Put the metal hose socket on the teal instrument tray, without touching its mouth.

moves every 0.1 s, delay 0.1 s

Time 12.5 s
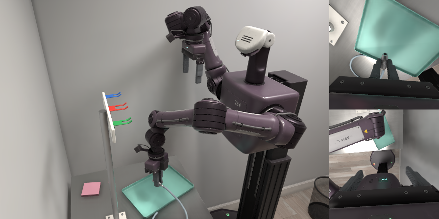C528 R525589478500600500469500595110e539549552 L493700452508598485553509585015e533594412

L513521535499503488500
L511515528500502491500
L507507515500502495500
hold
hold
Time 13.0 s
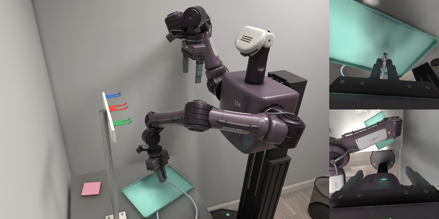C528 R525589479500600500469500595110e539549552 L498709467525595482558500582015e528606433

hold
hold
hold
L501500499
L501500497
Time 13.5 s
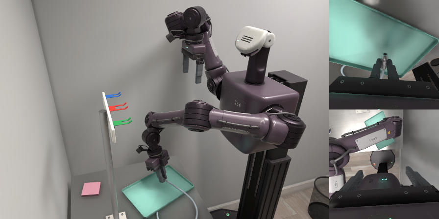C528 R525589478500600500469500595110e539550552 L498709466525595482558500582015e528606433

hold
hold
hold
hold
L501507499
L500514499
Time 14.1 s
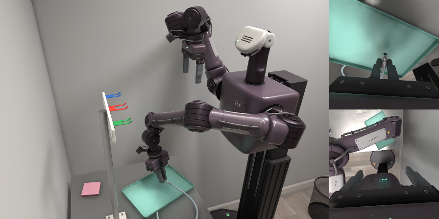C528 R525589478500600500469500595110e539550552 L498709466525595482558500582015e528606432

L500517499
L501516499
L501511500
L501506500
hold
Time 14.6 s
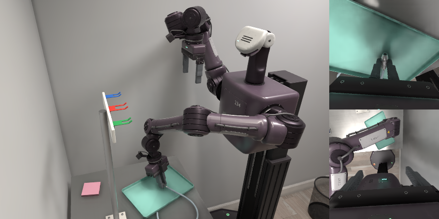C528 R525589478500600500469500595110e539550552 L497717466525595482557500582015e527611434

hold
hold
L501499499500500500540
L501499499500500500540
L501500499500500500540
L502500499500500500540
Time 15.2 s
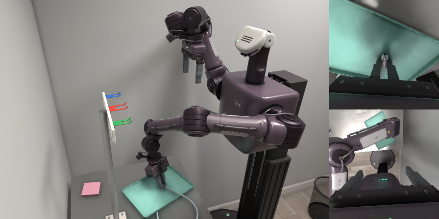C528 R525589478500600500469500595110e539549552 L497718465525595482558500582016e527612434

L502499499500500500538
hold
hold
hold
hold
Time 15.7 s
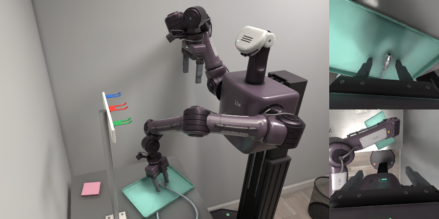C528 R525589478500600500469500595110e539549552 L497718465525595482557500582060e527612434

hold
L501493500
L501481500
L502468499e502479496
L502457499e505469495
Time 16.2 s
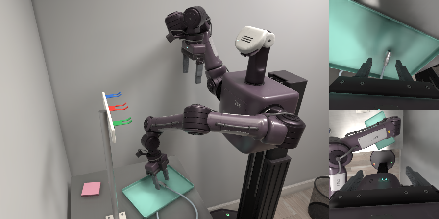C528 R525589478500600500469500595110e539549552 L497712465525595482557500582060e527610434

L502454500e507467498
R502499499 L502459500e508470501
L501472499e506480503
L501488499e503492502
hold
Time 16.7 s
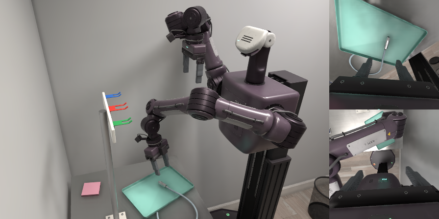C528 R525588478500600500469500595110e539549552 L497693465525595482557500582060e531594432

hold
hold
hold
hold
hold
hold
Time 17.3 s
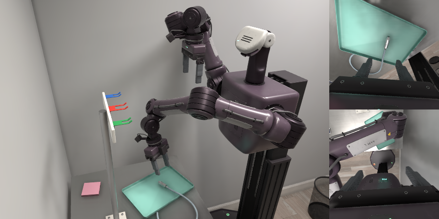C528 R525589478500600500469500595110e539549552 L497693465525595482557500582060e531593432

hold
hold
hold
hold
hold
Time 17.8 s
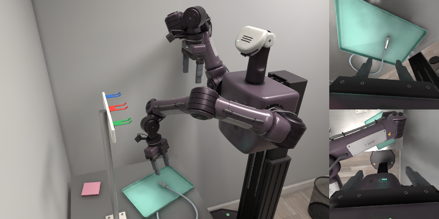C528 R525589478500600500469500595110e539549552 L497693465525595482557500582060e531593432

hold
hold
hold
hold
hold
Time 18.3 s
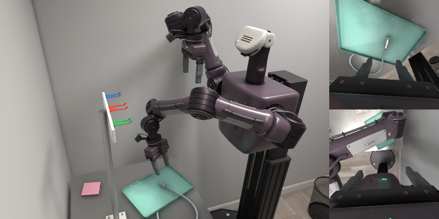C528 R525589478500600500469500595110e539549552 L497693465525595482557500582060e531593432

done
